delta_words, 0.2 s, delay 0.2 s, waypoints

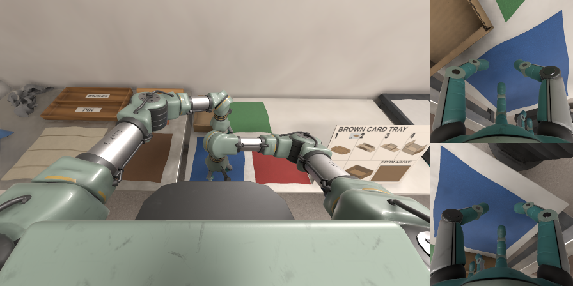R 8 633 252, 0 100 0, -100 0 8, 51, tips 0 -34 146, 29 17 146, -29 17 146. L 24 633 453, -1 100 0, 100 1 -7, 52, tips 0 34 146, 29 -17 147, -29 -17 147. Base. Head 0 57. Camera 1494, 0 84 54, 100 0 0

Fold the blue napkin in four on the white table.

R left 4 down 37 tipaway 0 open 1t500500500i500500500m500500500 L left 3 down 37 away 1 tipaway 0 close 1t500500500i500500500m500500500 B499500500
